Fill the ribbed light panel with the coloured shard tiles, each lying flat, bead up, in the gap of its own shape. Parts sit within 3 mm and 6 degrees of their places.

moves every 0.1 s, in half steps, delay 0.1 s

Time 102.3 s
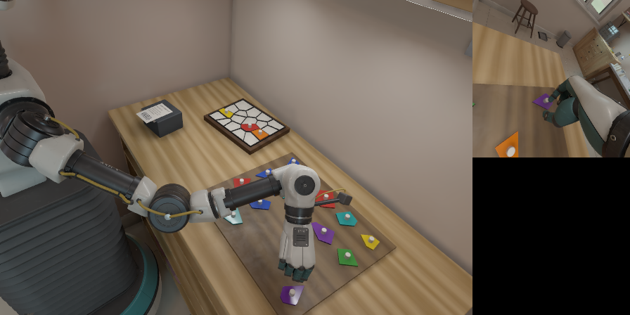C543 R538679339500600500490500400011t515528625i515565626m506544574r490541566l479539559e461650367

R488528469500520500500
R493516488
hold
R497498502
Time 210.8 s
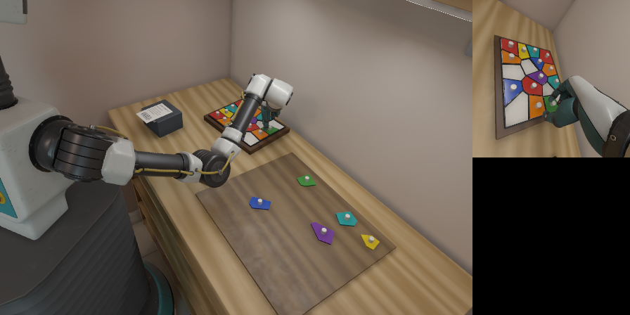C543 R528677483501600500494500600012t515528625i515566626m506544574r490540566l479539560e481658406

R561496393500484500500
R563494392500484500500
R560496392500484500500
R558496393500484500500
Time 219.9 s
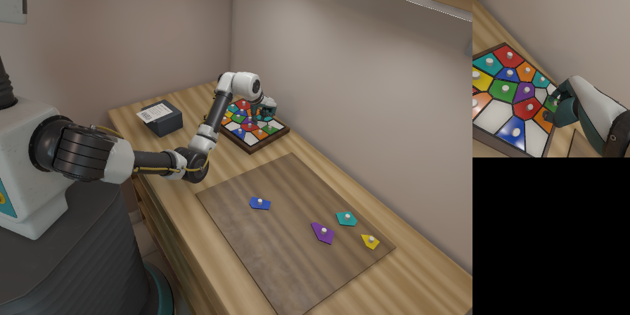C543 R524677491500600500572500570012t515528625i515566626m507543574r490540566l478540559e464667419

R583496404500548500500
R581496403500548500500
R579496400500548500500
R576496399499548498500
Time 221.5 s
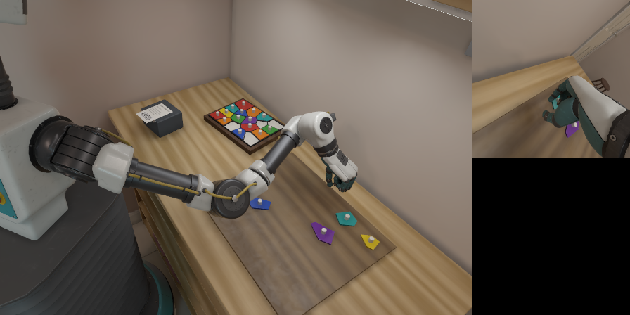C543 R580677406500600500584500446012t515528625i515566626m507543574r490540566l479539559e494651374

R528520412499536498500
R517528441500524500500
R506526469500514500500
R500518487
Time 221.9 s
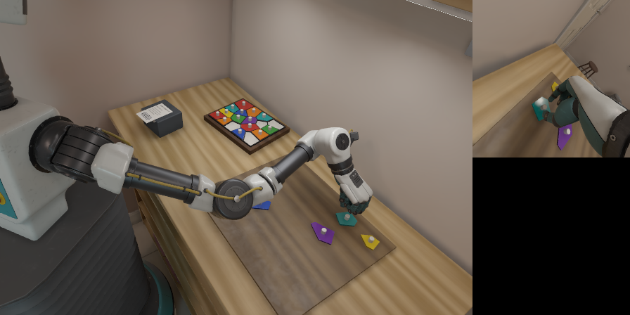C543 R584682393500600500573500431012t515528625i515566626m507543574r490540566l479539559e494649373

hold
R496498498
hold
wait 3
R493494498
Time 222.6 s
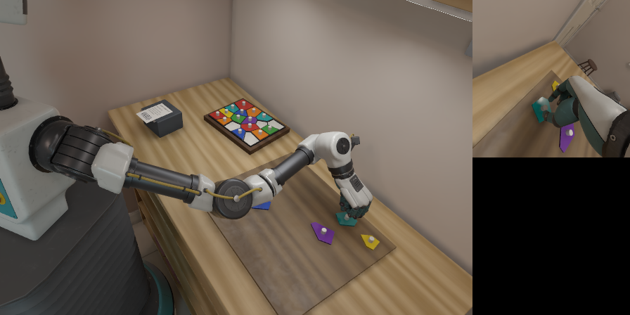C543 R585683393500600500572500431012t515528625i515566626m507543574r490540566l479539559e494650373

hold
hold
hold
R496510498
R495522497t500506500i501492500
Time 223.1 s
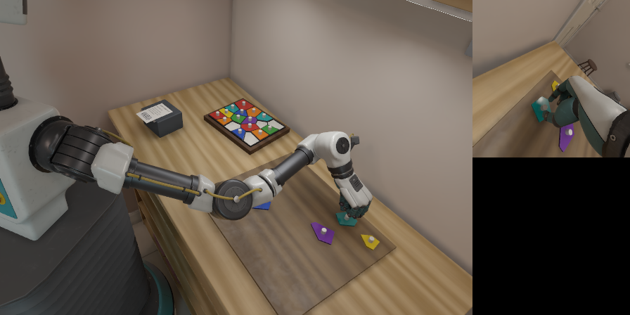C543 R584683393500600500572500431012t515528625i515566626m507543574r490540566l479539559e494650373

R495524497
R496514498t500506499i501492499
R496504498t500506499i501492499
Rt500503499i500495499
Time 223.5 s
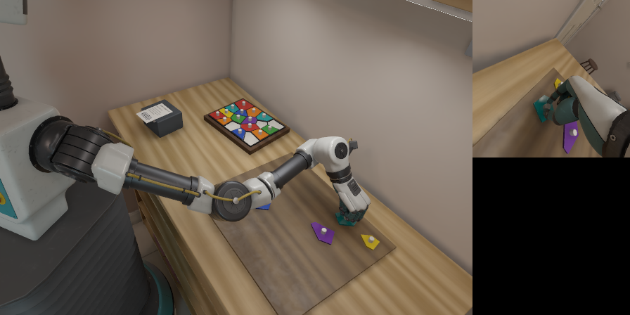C543 R584688393500600500572500431003t515533625i516559626m507543574r490540566l479539559e493651373

R496498498t501504499i501494498m500500498r500500498l500500498
Rt501505499m500500497r500500497
Rm500500497l500500497
Rm500500497r500500497
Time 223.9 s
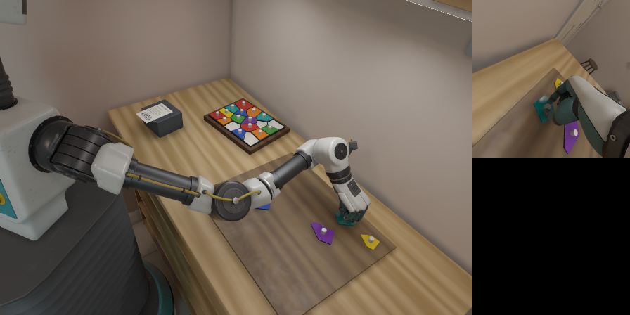C543 R584688393500600500572500431002t515533625i516557626m507543571r490540564l479540557e493651373

hold
R496492498
R496480498m500501498r500501499l500501499
R492460506
R485436520500496500500
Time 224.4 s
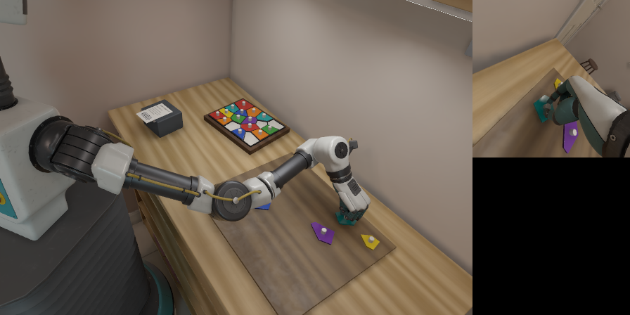C543 R584685393500600500572500431003t515533625i516557626m507544568r490541561l479540555e494650373

R470430546500492500500
R452442578499488498500
R438466602500484500500
R431484613500484500500
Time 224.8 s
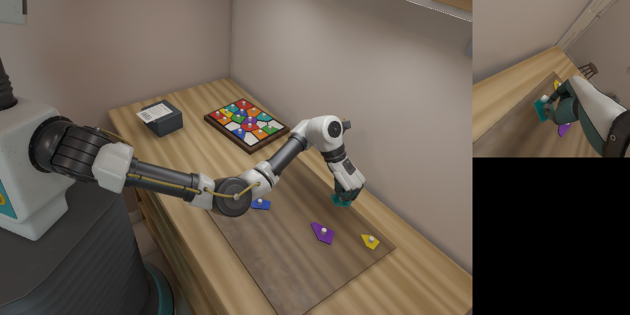C543 R576675407500600500577500437003t515533625i516557626m507544568r490541561l479541555e493652379

R428492612500484500500
R426496609500482500500
R424496608500482500500
R420498609501482502500
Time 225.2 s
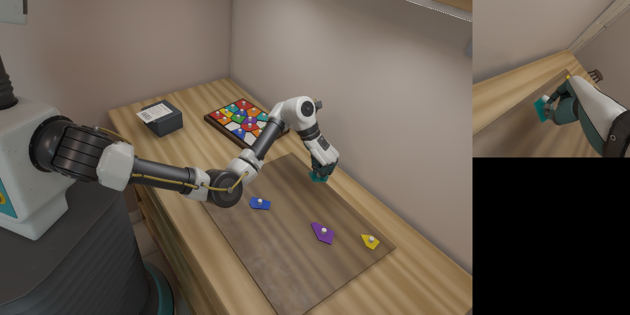C543 R563674429501600500584499446003t515533625i516557626m507544568r490541561l479541555e486659393

R417498608501482502500
R415496605500482500500
R414496601500482500500
R413498599500484500500
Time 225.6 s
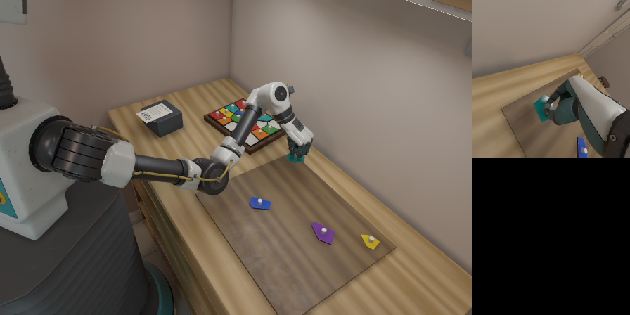C543 R547674450500600500590500456003t515533625i516557626m507544568r490541561l479541555e476664408

R411498598500484500500
R407498599500482500500
R405496595500482500500
R402496592500482500500
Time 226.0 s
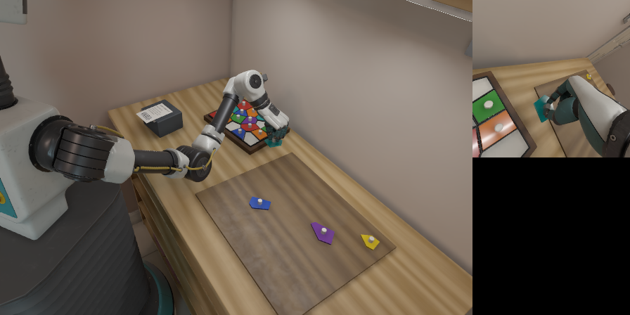C543 R529674469501600500594499467003t515533625i516557626m507544568r490541561l479541555e462665422

R402496589501482502500
R400498589501482502500
R403498584500482500500
R405502577500484500500
